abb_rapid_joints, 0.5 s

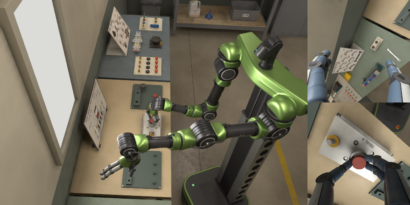R joints 17 0 110 -32 -88 -130, 454 -393 959, -4 2 -100, -30 96 3, 28, tips 0 -23 145, 12 21 146, -12 22 146. L joints -4 92 12 3 -115 4, 845 160 1351, 49 -4 -87, -87 -1 -49, 126, tips 0 75 145, 12 -74 147, -12 -74 147. Torso joints 737. Base. Camera 972 828 2561, -27 -63 -73, -93 35 4
T_ROB_R: MoveAbsJ [16.7,0.2,109.8,-31.9,-87.5,-129.6], vmax, fine, tool0;
T_ROB_R: g_MoveTo 27.9;
T_ROB_R: Set_thumb [0.0,-23.2,145.2];
T_ROB_R: Set_index [11.5,21.5,145.8];
T_ROB_R: Set_middle [-11.5,22.0,146.0];
T_ROB_L: MoveAbsJ [-4.2,92.5,12.2,2.9,-114.7,4.4], vmax, fine, tool0;
T_ROB_L: g_MoveTo 126.1;
T_ROB_L: Set_thumb [0.0,75.2,145.4];
T_ROB_L: Set_index [11.5,-74.1,146.5];
T_ROB_L: Set_middle [-11.5,-74.1,146.5];
Set_torso [736.9];
Set_base [0.0,0.0,0.0];

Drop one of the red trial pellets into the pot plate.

T_ROB_R: MoveAbsJ [16.8,0.2,109.8,-31.9,-87.5,-129.6], vmax, fine, tool0;
T_ROB_R: g_MoveTo 38.6;
T_ROB_R: Set_thumb [0.0,-28.1,145.3];
T_ROB_R: Set_index [11.5,26.4,146.2];
T_ROB_R: Set_middle [-11.5,26.9,146.4];
